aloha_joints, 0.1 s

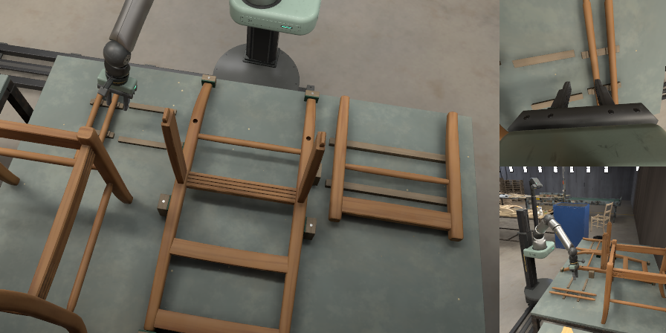R joints 40 50 11 82 -19 36 -18, 585 -371 126, 17 -17 -97, -5 -99 16, 46. Torso joints 407. Camera 1312 177 1386, -43 -6 -90, -20 98 3
[0.706, 0.874, 0.196, 1.439, -0.337, 0.624, -0.313, 0.42, 0.407]

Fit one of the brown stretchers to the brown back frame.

[0.797, 1.002, 0.255, 1.241, -0.307, 0.846, -0.484, 0.42, 0.407]
